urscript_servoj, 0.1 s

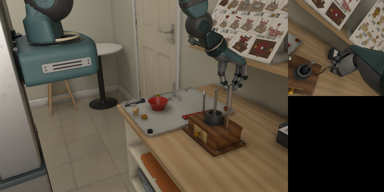R joints 21 39 123 -22 0, 542 -164 235, 4 -1 -100, 93 -35 4, 9, tips 16 34 124, 24 58 126, 7 58 125. Torso joints 820. Base. Camera -37 -667 525, 42 81 -40, 88 -48 -4
servoj([0.3587, 0.6807, 2.1491, -0.3772, 0.0029])
rq_move(232)
set_thumb([0.016, 0.034, 0.124])
set_index([0.024, 0.058, 0.126])
set_middle([0.007, 0.058, 0.125])
set_torso([0.820])
set_base([0.000, 0.000, 0.0000])

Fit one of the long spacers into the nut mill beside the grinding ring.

servoj([0.3606, 0.7228, 2.1400, -0.4101, 0.0014])
rq_move(255)
set_thumb([0.017, 0.044, 0.121])
set_index([0.023, 0.052, 0.124])
set_middle([0.006, 0.053, 0.123])
set_base([0.000, 0.000, 0.0001])
